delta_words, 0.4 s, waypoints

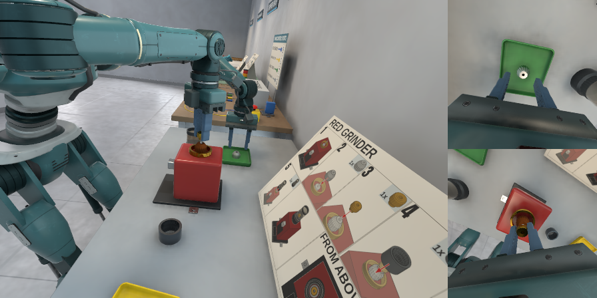R -33 224 548, 1 100 0, 64 0 -77, 21. L 92 353 788, 0 100 0, -100 1 7, 50. Base. Camera 408, 5 43 90, 99 -11 0

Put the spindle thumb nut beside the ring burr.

R right 7 up 25 near 37 cw 5 close 21 L right 0 B500500500
